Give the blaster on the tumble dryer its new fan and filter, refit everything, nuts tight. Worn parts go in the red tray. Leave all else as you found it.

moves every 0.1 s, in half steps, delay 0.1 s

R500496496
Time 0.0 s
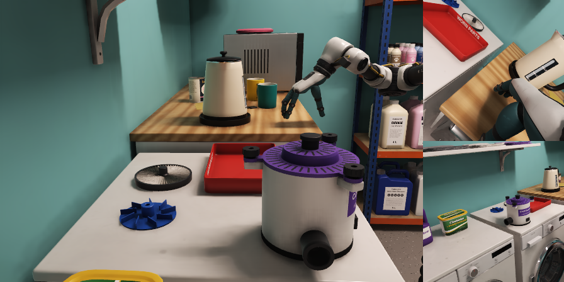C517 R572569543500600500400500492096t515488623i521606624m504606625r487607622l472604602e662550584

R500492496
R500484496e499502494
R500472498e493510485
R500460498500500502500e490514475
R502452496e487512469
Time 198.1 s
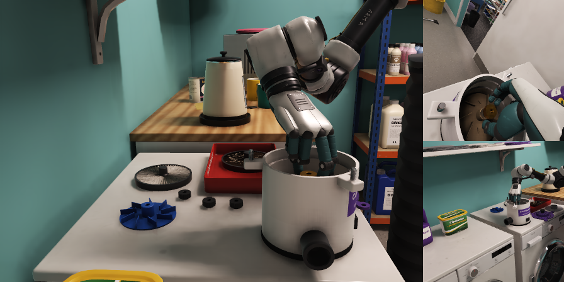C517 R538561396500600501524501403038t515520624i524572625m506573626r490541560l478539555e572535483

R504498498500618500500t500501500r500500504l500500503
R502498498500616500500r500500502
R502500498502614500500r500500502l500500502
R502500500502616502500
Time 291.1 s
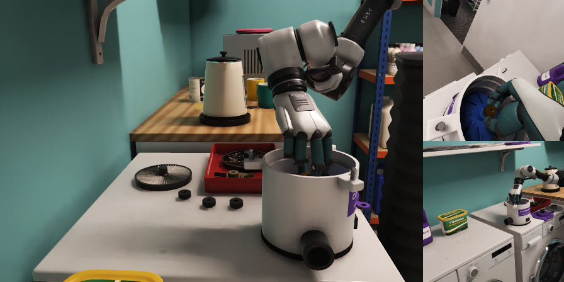C517 R538561396500600500503500400021t515528624i524564626m506564626r490540559l479540554e576534484

R504498500500622500500i498490497l500501498
R504498500500622502500r500501498
R504498500500624502500l500501499
R504498500502626500500
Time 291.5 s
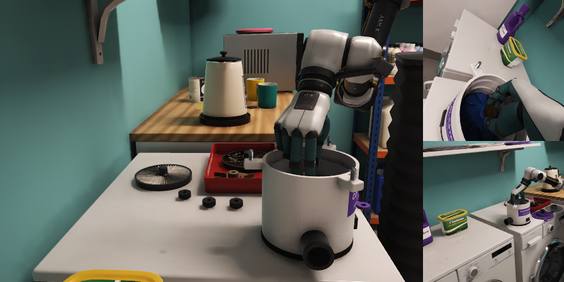C517 R538561396500600499429499429021t515528624i524563626m507564625r490541557l478541552e594540478

R504498500502626500500r500501499l500501499
R502498500502626500500
R504498500502626500500
R504496500502618500500m499492497r499501499
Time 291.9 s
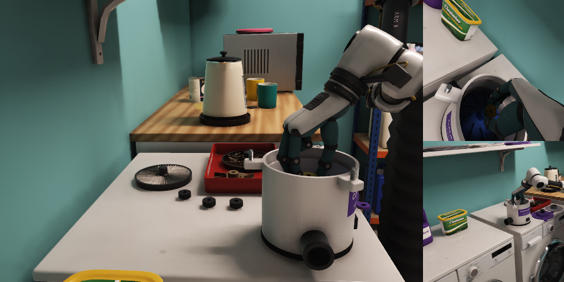C517 R538561396500600499400500504021t515528624i524563626m507563625r490542556l478542551e602535462

R504496500502604500500
R504496500500576500500t501508499i499495499m500496499
R504496502500542500500t500499500i501500500m501500500r501499500
R504496502500498500500t500498500i500502500m501502500
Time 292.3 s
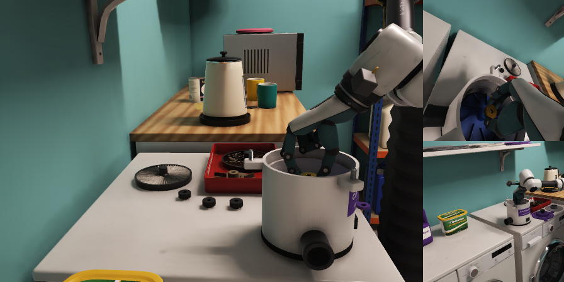C517 R538561396499600500416499554022t514527625i524564626m507564626r490542556l478542551e600526450

R504498500500454500500t501496500i500504500m500504500
R504498500500418500500t501492499i500511499m500509499r500499502l500499501
R502496502500392500500t500494499i499510499m500509499r500499506l501497503
R502496502502380500500t500497500i499505500m500505500r499499505l501498505
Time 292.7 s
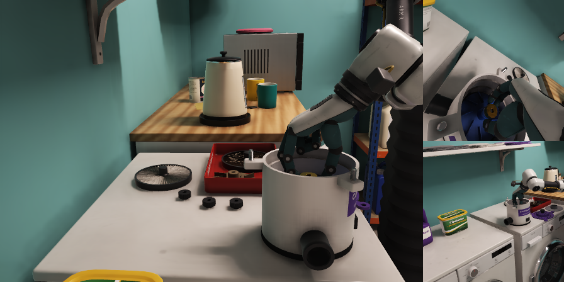C517 R538562396500600500401500512038t515520624i524573625m507573625r491541558l478540552e603534460

R502496502500376500500
R502496500500376500500t500501500m500499500r500500502l500500502
R502496500500374500500t500501500i500499500r500500502l500500502
R502496500500374502500r500500502
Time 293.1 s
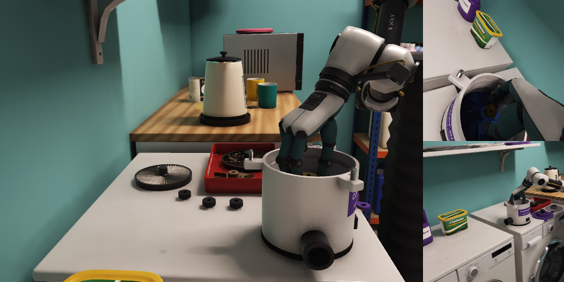C517 R538562396500600501424500436039t515520624i523574626m507573625r490540562l479539556e596540475

R502496500498378500500r500500502l500500502
R504496500498378498500r500500502l500500502
R504496502500378498500r500500502
R502496502500376498500t500505500i500493499m499495500l501500502
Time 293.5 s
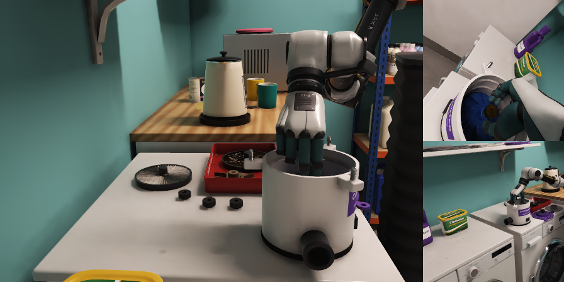C517 R538562396499600501494501400038t515520624i523573626m507573625r490540565l478539559e578535484

R500496500500378498500r500500501
R502494500500384498500i500494500m500495500
R502494500500396498500t500504500i500496500m500495500
R504494500500420498500t500504500i500496500m500495500
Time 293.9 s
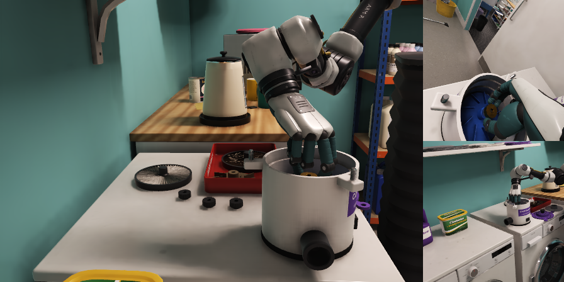C517 R538562396499600500564501423026t515526624i524566625m506567625r490540566l479539560e569524474

R504494500500454498500t500504500i500499500m500495500
R504494502500482500500t500499500m500498500
Rt500506498i500498499m500499499l500500499
Rt500512497i499495499m500497498r500500497l500500497
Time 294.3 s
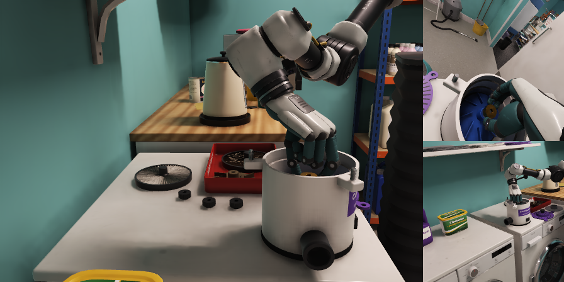C517 R538561396500600500579500438023t516526624i524565625m506564626r490540566l479539560e568520468

Rm500496498
Rt500510498i499495499m500495498r500500497l501500497
R504496500500514500500t501513497i499492498m500493498r500500497l501500497
R504496500500544500500t501520494i499489497m500490496r500500497
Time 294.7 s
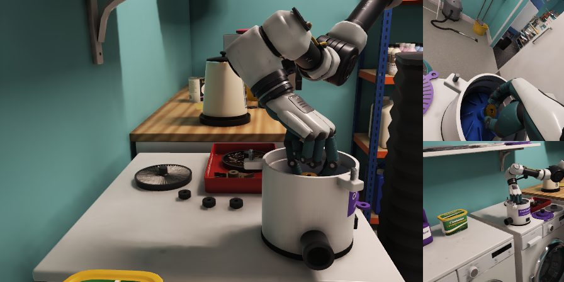C517 R538562396500600500577500437021t515528624i523564625m506564625r490540562l479539556e568520468

R502496502500574500500t502522493r500500497l500500498
R502496502500590502500t502524492i498489496m499489495r500500497l500500498
R502496502498594502500t503525491i498488496m499488495l500501498
R504496500498594500500t504527490i498486495m499486494r500501498l500501498
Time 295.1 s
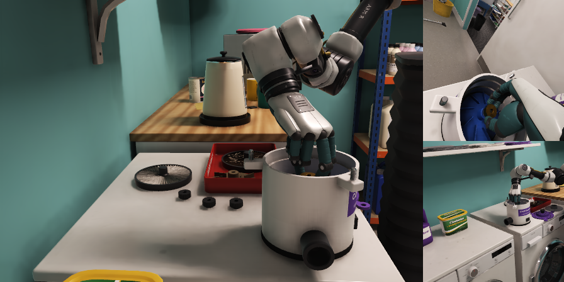C517 R538562396499600501534501406020t514529624i524563625m506564625r491540559l479540553e571529481

R502496500498594500500
R504496500500594500500t504527490r499501499l500501499
R504496500500590500500r499501499
R504496500500574500500
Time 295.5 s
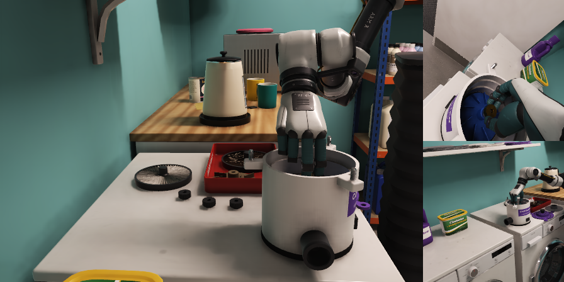C517 R538562396500600500474500403019t514529624i525563625m506564625r490541557l479541552e582537484

R504496500500562500500
R502496500500556502500r500501499l500501499
R502496500502556500500
R504496500502556500500
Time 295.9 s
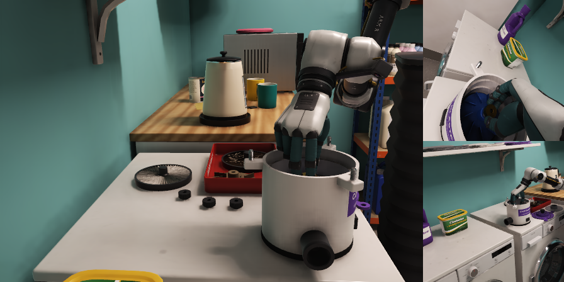C517 R538562396500600500439499421019t515529624i525563625m506563625r490542556l478542551e591540480

R504496500500554500500
R504496500500554502500
R502496500500554500500
R502496500502556500500
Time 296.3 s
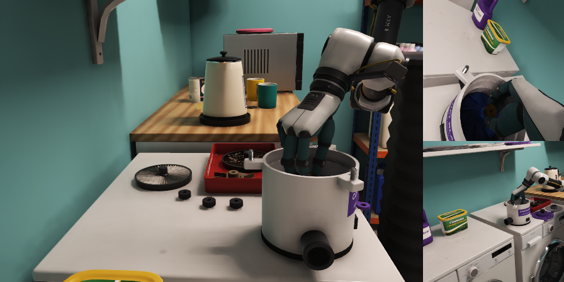C517 R538562396500600500415500448019t514529624i525563625m506563625r490542556l478542551e598540473

R502496498500554500500t505528489i497486495r500501500
R502496498500554502500
R502496498500554500500
R502496500500554500500
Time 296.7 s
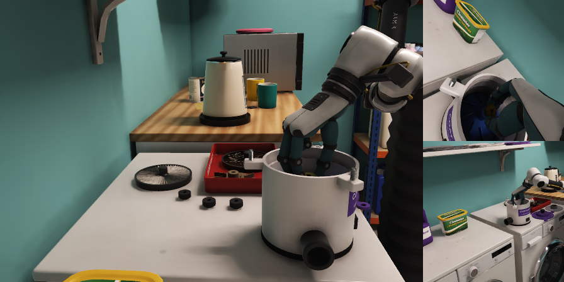C517 R538562396499600500402499481019t514529624i524563625m506564625r490543556l478542551e602538466

R502496498500556500500
R502496498500556500500
R502496498500554500500t507528490
R500496500500554500500
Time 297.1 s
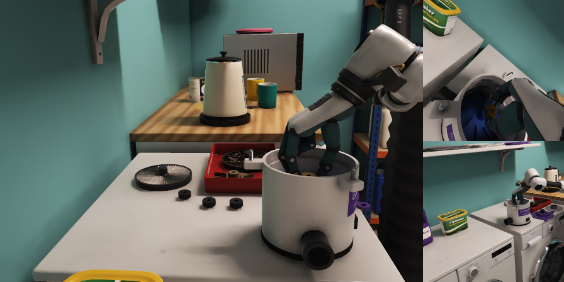C517 R538562396499600500402499518019t513529624i524563625m506564625r490543556l478542551e603533458

R500496500500554500500
R500496500500556500500
R500496500500548500500
R502496500500528500500
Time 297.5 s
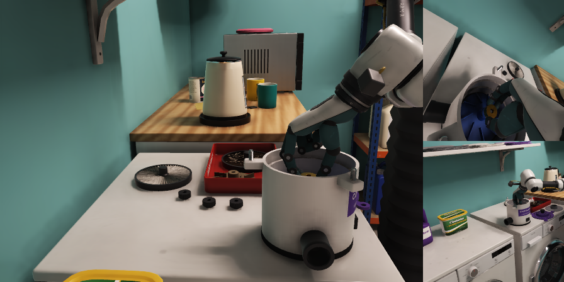C517 R538562395499600500413499550019t512529624i524562625m506564625r490543556l478542551e601527451

Rt510528489m500485494
R502496502500502498500
R504496502500500500500
Rt512528489i497486495
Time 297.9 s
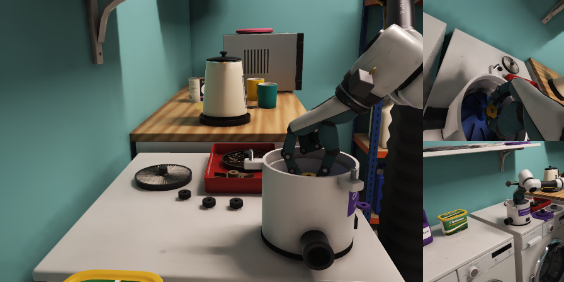C517 R538562395499600500416499554019t512529624i524562625m507564625r490543556l478542551e600526450

hold
R502496500
hold
Rt509524492i497488496m499487495
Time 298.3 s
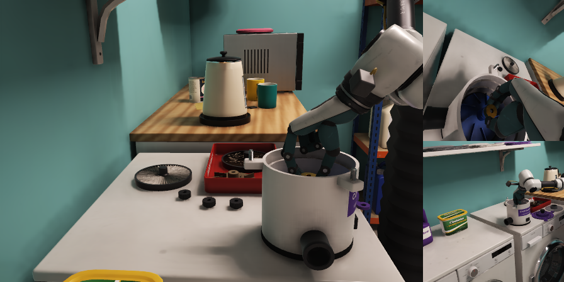C517 R538562396499600500415499553020t513529624i524563625m506564625r490543556l478542551e601526450

Rt504510498i499495499m500494498
R502496500500500498500t500499500i500501500m500501500
Rt500497500i500503500m500503500
Rt501496500i500505500m500504500
Rt502491500i500511500m500510500r500499502l500499503
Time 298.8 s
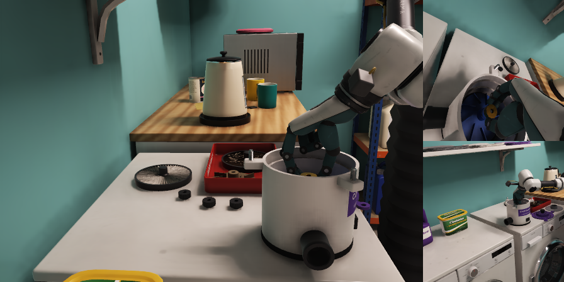C517 R538562395500600500415500553026t513526624i524566625m507568626r490543556l478542551e600526450

Ri500509500m500508499r500498506
Rt501495500i499505500m500504499r500499505l501498506
Rt501499500l500499503
R502496502r500500502l500500503
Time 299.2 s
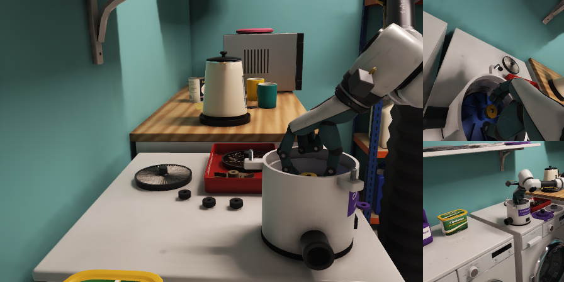C517 R538561395500600500415500553041t514519624i524575625m507575625r490541562l478540556e600526450

Rr500500502l500500502
Rr500500502
R502496502r500500502
Rl501500501
Rr500499501
Rr500499501
Rr500499501l500499501
hold
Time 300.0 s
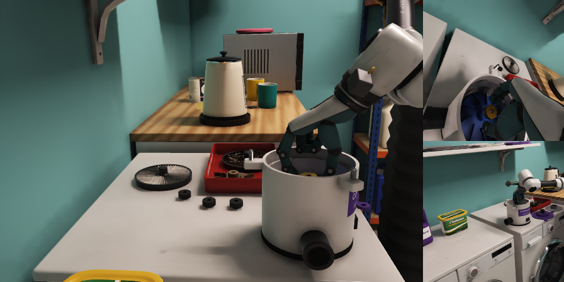C517 R538561396500600500415500553041t515519624i523575625m507575625r490540566l479539559e600526450

R502492500
R502478500500502500500
R502458502t500490500i500510500m500510500
R502434502498500500500t500488500i500512500m500512500
R499424506498496500500
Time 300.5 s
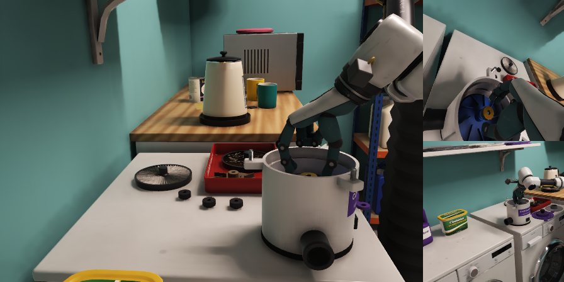C517 R537555396500600500416500554056t515511624i523583626m507583625r490540566l479539560e600525449

R496432518500488500500
R493452533502480500500
R489472549500472500500
R490484559500466500500
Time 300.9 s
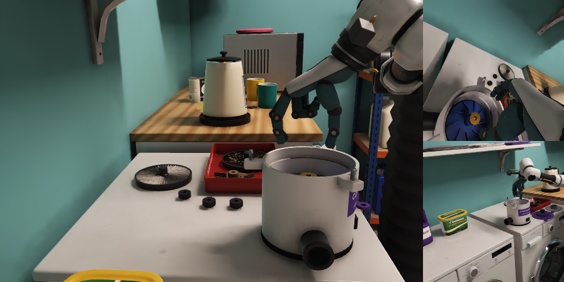C517 R536545401500600500410500544064t515507624i523586626m507586625r490540566l479539560e598527453

R494494566500460500500
R501502570500460500500
R504510583500462500500
R509516595500468500500
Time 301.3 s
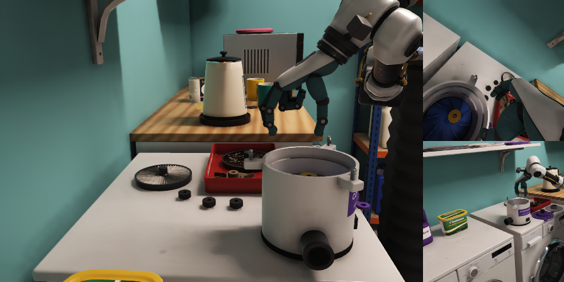C517 R535546414500600500402500520065t515507624i523586625m507586625r490540566l479539560e596537469

R515522608500480500500
R523526613500490500500
R527528613
R531530612502500500500
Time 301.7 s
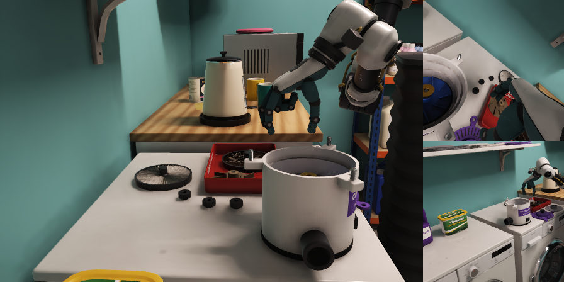C517 R538551435500600499400500510065t515507624i523586625m507587625r490540566l479539560e594544494

R536532608
R540534604
R544536603
R546538603
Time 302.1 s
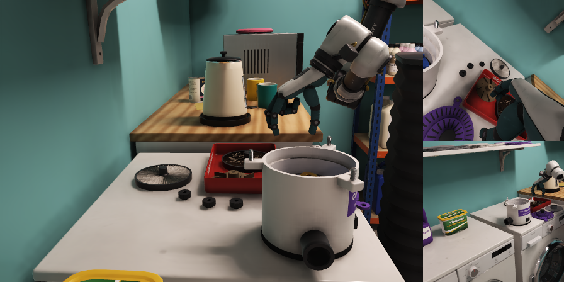C517 R545558456500600500401500510065t515507624i523586625m507587625r490540566l479539560e596543522

R548540601
R549538597
R549538591
R545538577
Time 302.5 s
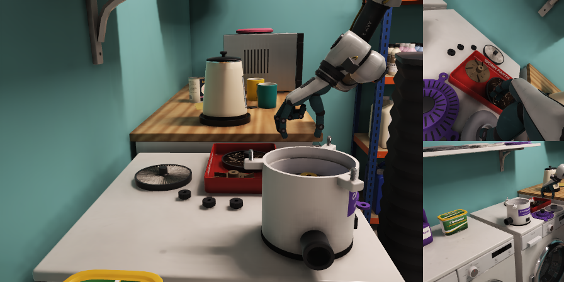C517 R554566475500600500401500510065t515507624i523586625m507587625r490540566l479539560e601533549

R535536554
R525532531
R513530511
R506526503
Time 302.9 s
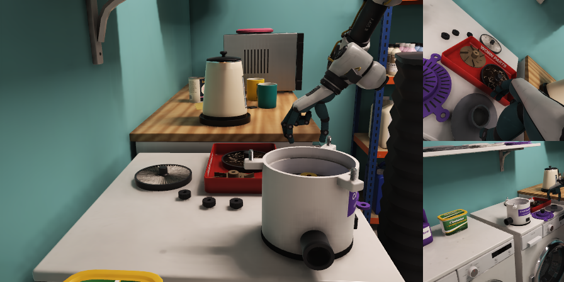C517 R559572483500600500401500510065t515507624i523586625m507587625r490540566l479539560e609529557

hold
hold
hold
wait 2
R501498494
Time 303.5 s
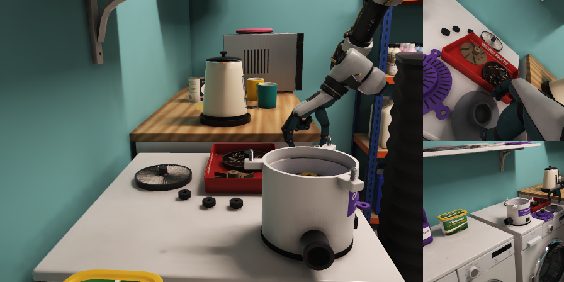C517 R559575484500600500401500510065t515507624i523586625m507587625r490540566l479539560e610529557

R501500492
R501500492
hold
hold
